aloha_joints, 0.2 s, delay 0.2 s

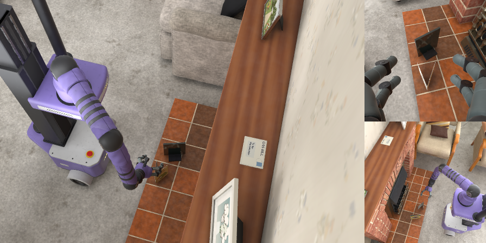R joints 39 97 0 74 57 52 -81, 446 -96 377, 15 73 -67, 98 -20 0, 85, tips 18 -50 147, 18 50 147, -18 50 147, -18 -50 147. Torso joints 401. Camera 799 -803 2273, -12 46 -88, 96 27 1
[0.673, 1.699, 0.000, 1.300, 0.997, 0.907, -1.408, 0.67, 0.018, -0.050, 0.147, 0.018, 0.050, 0.147, -0.018, 0.050, 0.147, -0.018, -0.050, 0.147, 0.401]

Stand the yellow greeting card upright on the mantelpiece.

[0.674, 1.682, 0.001, 1.321, 0.999, 0.903, -1.412, 0.67, 0.018, -0.051, 0.147, 0.018, 0.051, 0.147, -0.018, 0.051, 0.147, -0.018, -0.051, 0.147, 0.365]
